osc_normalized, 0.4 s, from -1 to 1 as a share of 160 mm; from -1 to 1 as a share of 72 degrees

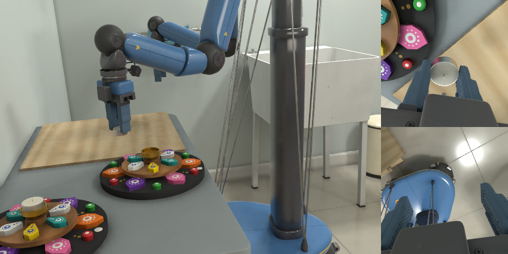R 362 -318 879, 0 0 -100, -17 -99 0, 94. L 440 464 895, 0 -1 -100, 72 -69 1, 36. Base. Camera 267 1516 1207, -1 -95 -30, -100 3 -6

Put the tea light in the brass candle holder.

[0.000, 0.000, 0.000, 0.000, 0.000, 0.000, -1.00, -0.364, 0.516, -0.002, 0.000, 0.000, 0.000, 0.44, 0.000, 0.000, 0.000]
